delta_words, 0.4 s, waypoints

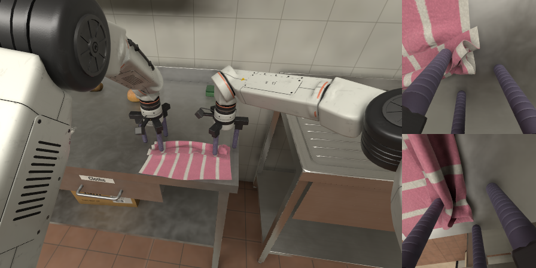R 75 525 549, -1 100 0, -43 0 90, 76. L -163 525 571, 0 100 0, -100 0 7, 76. Camera 1418, 0 65 76, 100 0 0

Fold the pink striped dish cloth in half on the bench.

R right 7 down 5 near 12 tipaway 0 open 22 L left 8 down 6 near 11 tipaway 0 open 22
